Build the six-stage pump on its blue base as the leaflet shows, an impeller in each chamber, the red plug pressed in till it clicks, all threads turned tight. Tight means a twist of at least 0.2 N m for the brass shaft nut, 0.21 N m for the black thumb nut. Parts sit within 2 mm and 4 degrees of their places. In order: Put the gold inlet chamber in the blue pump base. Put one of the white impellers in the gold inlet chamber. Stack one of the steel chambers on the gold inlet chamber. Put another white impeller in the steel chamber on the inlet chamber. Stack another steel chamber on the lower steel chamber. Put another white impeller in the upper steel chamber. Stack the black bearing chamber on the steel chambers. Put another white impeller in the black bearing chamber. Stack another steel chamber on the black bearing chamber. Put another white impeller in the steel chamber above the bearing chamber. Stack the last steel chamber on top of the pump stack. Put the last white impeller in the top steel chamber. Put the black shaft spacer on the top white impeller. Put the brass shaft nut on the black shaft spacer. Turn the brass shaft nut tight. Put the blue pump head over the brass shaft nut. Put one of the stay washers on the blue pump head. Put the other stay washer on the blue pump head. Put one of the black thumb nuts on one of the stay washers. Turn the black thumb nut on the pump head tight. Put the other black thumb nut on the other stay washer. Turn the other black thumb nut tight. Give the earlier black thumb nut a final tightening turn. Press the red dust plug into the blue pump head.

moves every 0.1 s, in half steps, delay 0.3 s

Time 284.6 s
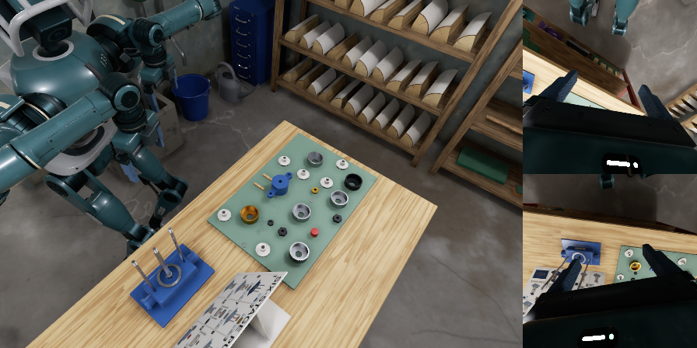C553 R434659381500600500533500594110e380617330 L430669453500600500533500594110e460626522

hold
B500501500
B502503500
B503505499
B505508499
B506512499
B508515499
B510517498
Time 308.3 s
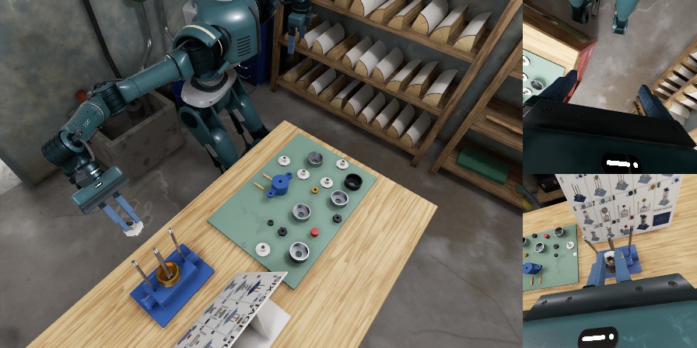C553 R432667341558567454437500422017e394656436 L539669535500600500542500591110e575626600

R562504452500494500500
R549508462
R529514478
R510520492
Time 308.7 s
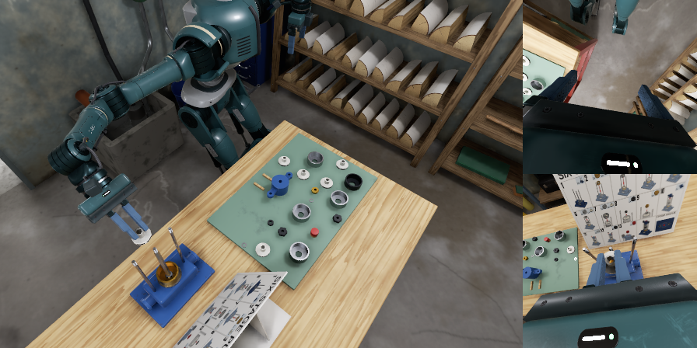C553 R441668333559567455439500420017e400653429 L539669535500600500542500591110e575626600

R503524497e500510500
R500526500e497514503
R500526500
R498524500
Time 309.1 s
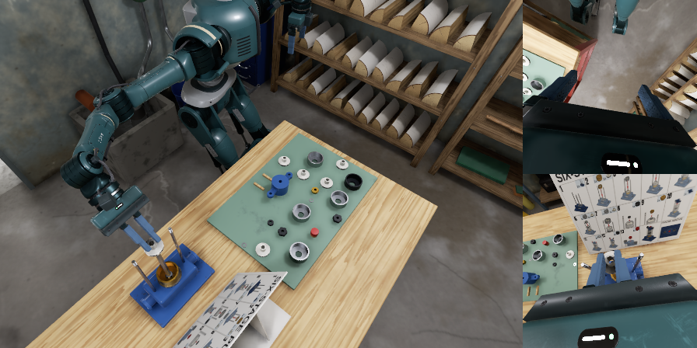C553 R445671330559567456440500420017e403653426 L539669535500600500542500591110e575626600

R498528500
R500540500
R500556500
R500570502500498502497
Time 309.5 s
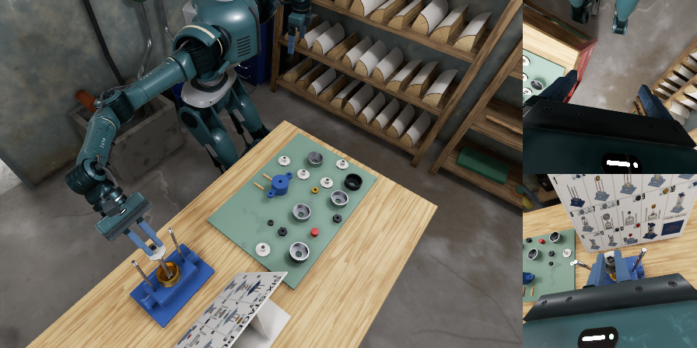C553 R445677330559567455440500420017e402655427 L539668535500600500542500591110e575626600

R500582502e499526506
R500588502500500500500
R498588500
R498576502
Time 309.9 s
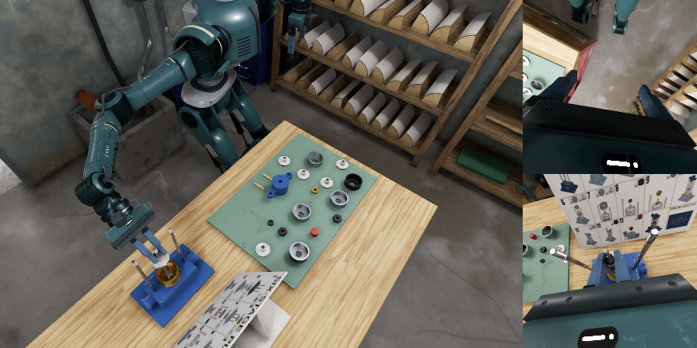C553 R445692330559567456441500420016e401659428 L539668535500600500542500591110e575626600

R500560502
R500540500
R498524500
R500512502
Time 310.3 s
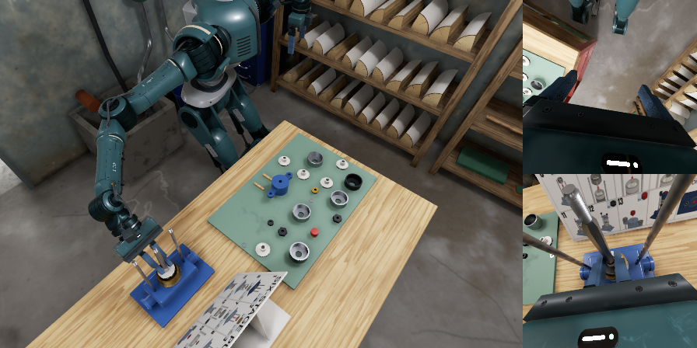C553 R445707330559567456440500420016e402663429 L539669535500600500542500591110e575626600

R500506502
hold
hold
R498502500500500500509
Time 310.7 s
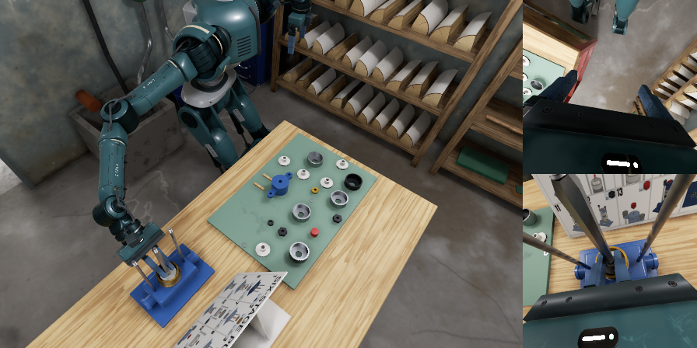C553 R445712330559567455440500420015e403665428 L539669535500600500542500591110e575626600

hold
hold
hold
hold
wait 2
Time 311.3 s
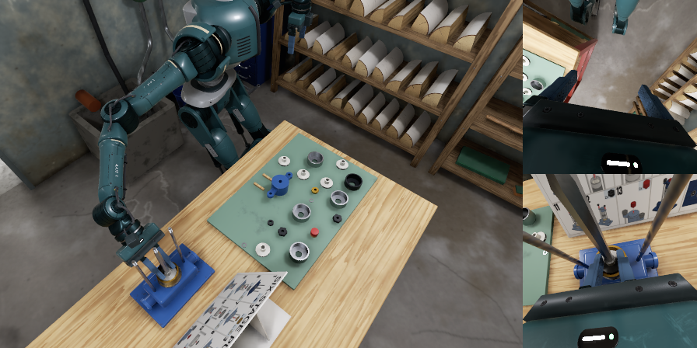C553 R445712330559567455440500420024e403665428 L539669535500600500542500591110e575626600

R492490507
R482476517
R463456531e466494533
R455442545e457494546
R475446568e447490564
R511458588e445486574
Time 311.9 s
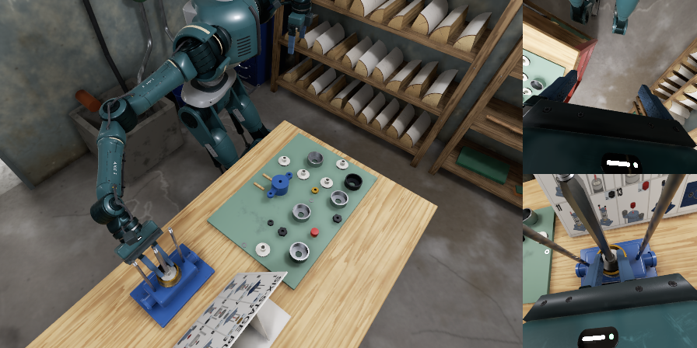C553 R443710332559567455440500420024e401664430 L539669535500600500542500591110e575626600

R549478595502498500500e457490566
R579494587502496500540
R603506564500490498540
R616512542500484498540
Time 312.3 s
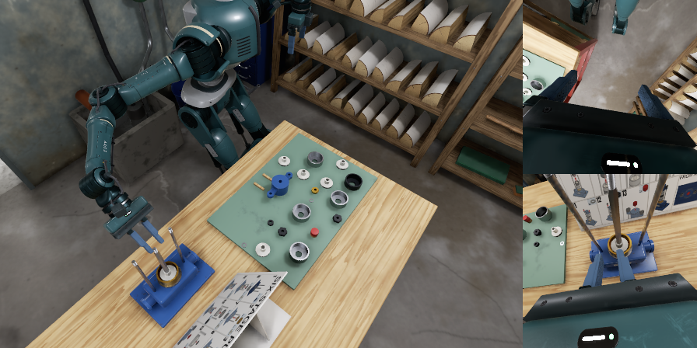C553 R440698348559567455440499420024e388662447 L539669535500600500542500591110e575626600

R623514517500478500538e531498445
R624514497500476500500
R623514488500476498500
R624514486502474500500
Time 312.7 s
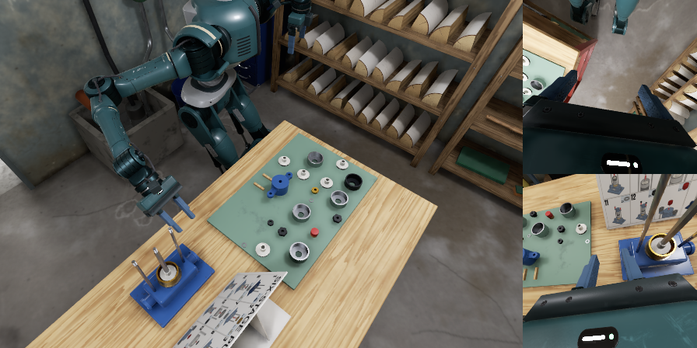C553 R462699360562567461447500415050e389659444 L539669535500600500542500591110e575626600

R622514486500474500500e575492420
R620514486500476500500e582490426
R620512486500476500500e589480432
R622512486500474500500
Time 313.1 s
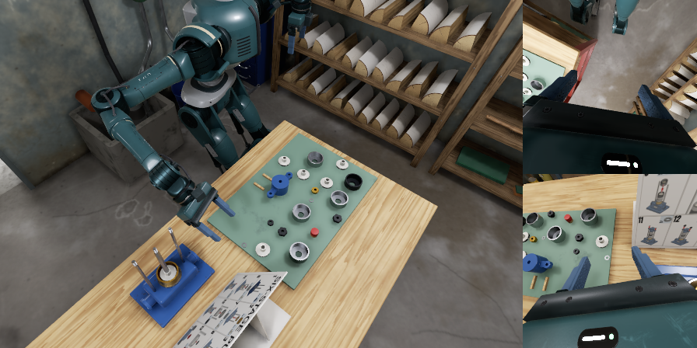C553 R488702358569568473464500407074e403658426 L539668535500600500542500591110e575626600

R622514486498474500500
R620516486498476500500
R609526487500480500500
R592536490500482500500
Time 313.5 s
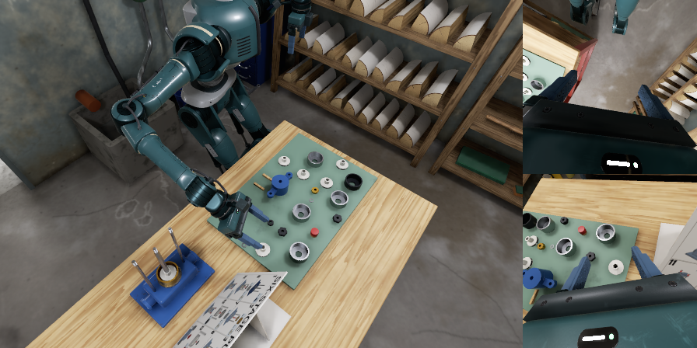C553 R514705355573568487482500402074e425651412 L539668535500600500542500591110e575626600

R557540492500488500500
R521534497
R502520498
R498510500
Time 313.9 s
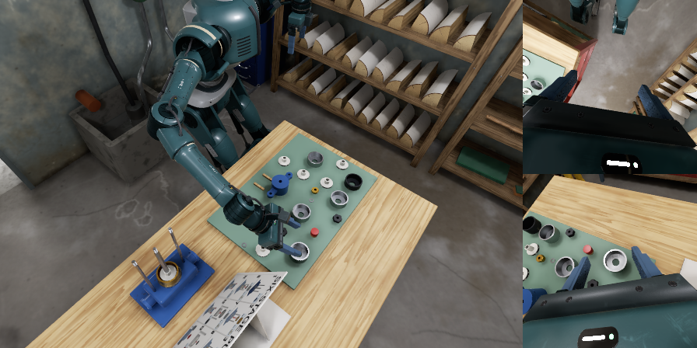C553 R536711352574568498497500400074e449649406 L539669535500600500542500591110e575626600

hold
hold
hold
hold
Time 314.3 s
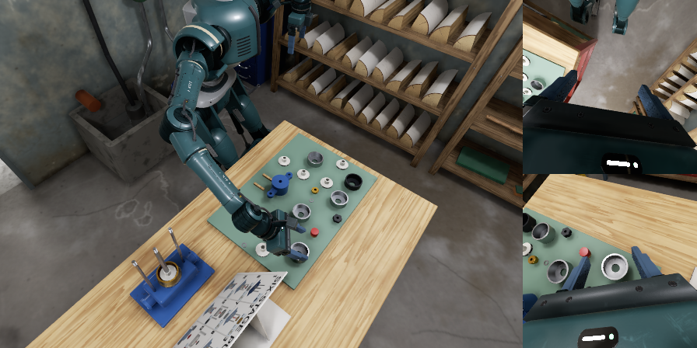C553 R537715352574568498497500400074e451651406 L539669535500600500542500591110e575626600

hold
R498516500
R496532499
R496544499
R496548499
R498542500
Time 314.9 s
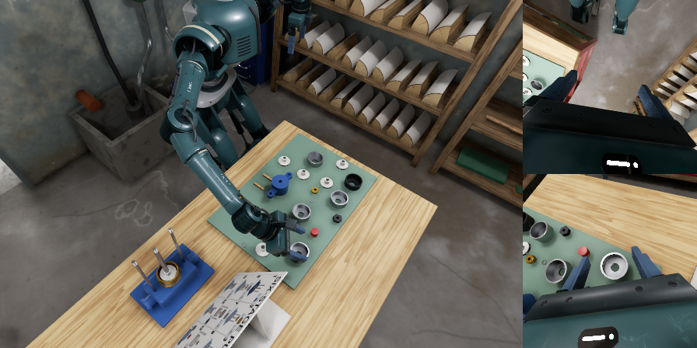C553 R536717352574568498497500400074e451651406 L539668535500600500542500591110e575626600

R500534500
R500520500
R498508500500500500460
R500500500500500500460
